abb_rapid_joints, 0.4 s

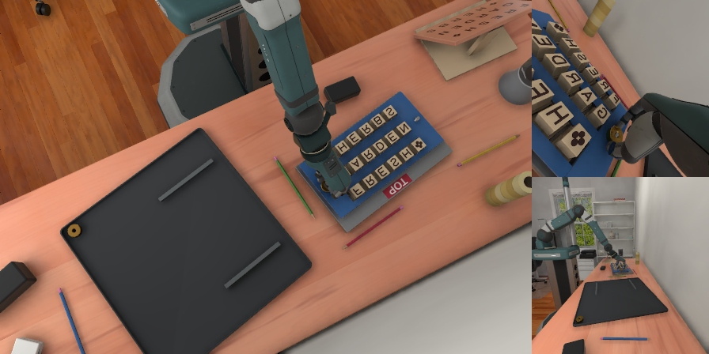R joints -97 52 97 -7 -11, -25 610 802, 11 3 -99, -27 96 0, 14, tips 14 26 123, 15 67 124, 6 43 72. Torso joints 637. Base. Camera 208 768 1849, -10 -22 -97, -90 44 0
MoveAbsJ [-97.1,52.4,97.5,-7.5,-10.7], vmax, fine, tool0;
g_MoveTo 13.7;
Set_thumb [14.1,26.5,123.4];
Set_index [15.5,66.9,124.3];
Set_middle [6.4,43.4,72.5];
Set_torso [636.8];
Set_base [0.0,0.0,0.0];

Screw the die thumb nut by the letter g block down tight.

MoveAbsJ [-95.5,52.5,98.8,-8.9,13.2], vmax, fine, tool0;
g_MoveTo 0.0;
Set_thumb [17.2,49.4,116.2];
Set_index [18.5,45.1,117.2];
Set_middle [6.4,43.4,68.7];
